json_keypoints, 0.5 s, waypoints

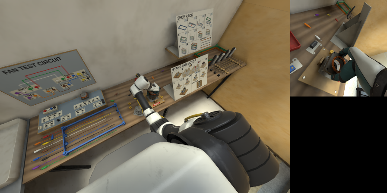R 456 -333 899, 0 1 -100, 1 -100 -1, 71, tips 15 7 125, 24 92 126, 5 93 125, -10 42 56, -22 42 51. Base. Head -29 55. Camera 54 -37 1553, 50 -28 -82, -49 -87 0
{"arm": {"points": [456.4, -333.6, 1018.6, 455.8, -287.5, 898.8, 456.3, -378.6, 898.3], "thumb": [15.3, 6.6, 124.7], "index": [24.4, 92.5, 125.5], "middle": [5.4, 92.9, 125.2], "ring": [-10.4, 42.3, 56.0], "little": [-21.8, 41.7, 51.2]}, "base": [0.0, 0.0, 0.000], "head": [-0.507, 0.958]}

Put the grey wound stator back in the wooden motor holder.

{"arm": {"points": [458.1, -330.4, 1011.3, 456.8, -292.4, 891.3, 457.3, -368.9, 891.4], "thumb": [20.4, 61.5, 106.8], "index": [22.0, 61.1, 123.2], "middle": [5.8, 64.4, 120.0], "ring": [-10.6, 42.6, 55.6], "little": [-21.2, 41.2, 51.6]}}
